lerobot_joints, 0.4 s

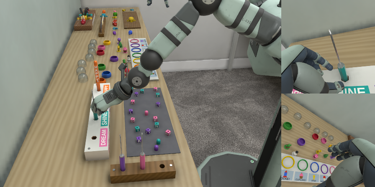R joints 156 30 36 97 58 -17 -18, 546 -265 330, 0 0 -100, 97 -26 0, 81, tips 13 -10 103, 18 89 104, 3 90 105, -11 90 102. L joints 122 -1 -21 90 -12 15 55, 653 307 95, 37 -35 -86, -70 -71 -1, 16, tips 13 -19 105, 13 -59 105, 5 -36 62, -9 -34 55. Torso joints 700. Base. Camera 361 940 600, 19 -82 -54, -98 -22 -1
{"right_j1.pos": 156.4, "right_j2.pos": 29.5, "right_j3.pos": 35.9, "right_j4.pos": 96.9, "right_j5.pos": 57.9, "right_j6.pos": -17.2, "right_j7.pos": -18.2, "right_grip.pos": 100, "right_thumb_x.pos": 12.5, "right_thumb_y.pos": -10.3, "right_thumb_z.pos": 103.3, "right_index_x.pos": 17.8, "right_index_y.pos": 89.0, "right_index_z.pos": 104.3, "right_middle_x.pos": 3.3, "right_middle_y.pos": 89.6, "right_middle_z.pos": 105.3, "right_ring_x.pos": -10.6, "right_ring_y.pos": 89.9, "right_ring_z.pos": 102.2, "left_j1.pos": 121.7, "left_j2.pos": -1.0, "left_j3.pos": -20.8, "left_j4.pos": 89.9, "left_j5.pos": -11.8, "left_j6.pos": 14.7, "left_j7.pos": 55.2, "left_grip.pos": 19, "left_thumb_x.pos": 12.7, "left_thumb_y.pos": -19.5, "left_thumb_z.pos": 104.7, "left_index_x.pos": 12.9, "left_index_y.pos": -59.0, "left_index_z.pos": 105.0, "left_middle_x.pos": 5.4, "left_middle_y.pos": -36.5, "left_middle_z.pos": 61.9, "left_ring_x.pos": -8.5, "left_ring_y.pos": -33.7, "left_ring_z.pos": 55.0, "t1.pos": 700.1, "forward.pos": 0.0, "left.pos": 0.0, "turn_left.pos": 0.0}

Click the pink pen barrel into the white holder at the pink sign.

{"right_j1.pos": 156.3, "right_j2.pos": 29.4, "right_j3.pos": 35.9, "right_j4.pos": 96.8, "right_j5.pos": 57.8, "right_j6.pos": -17.2, "right_j7.pos": -18.1, "right_grip.pos": 100, "right_thumb_x.pos": 12.5, "right_thumb_y.pos": -10.3, "right_thumb_z.pos": 103.3, "right_index_x.pos": 17.8, "right_index_y.pos": 89.0, "right_index_z.pos": 104.3, "right_middle_x.pos": 3.3, "right_middle_y.pos": 89.6, "right_middle_z.pos": 105.3, "right_ring_x.pos": -10.6, "right_ring_y.pos": 89.9, "right_ring_z.pos": 102.2, "left_j1.pos": 131.5, "left_j2.pos": -3.0, "left_j3.pos": -22.8, "left_j4.pos": 114.1, "left_j5.pos": -16.1, "left_j6.pos": 28.1, "left_j7.pos": 49.1, "left_grip.pos": 19, "left_thumb_x.pos": 13.2, "left_thumb_y.pos": -19.1, "left_thumb_z.pos": 104.0, "left_index_x.pos": 12.9, "left_index_y.pos": -58.7, "left_index_z.pos": 105.0, "left_middle_x.pos": 5.4, "left_middle_y.pos": -36.7, "left_middle_z.pos": 61.3, "left_ring_x.pos": -8.5, "left_ring_y.pos": -33.8, "left_ring_z.pos": 54.9, "t1.pos": 700.5, "forward.pos": 0.0, "left.pos": 0.0, "turn_left.pos": 0.0}
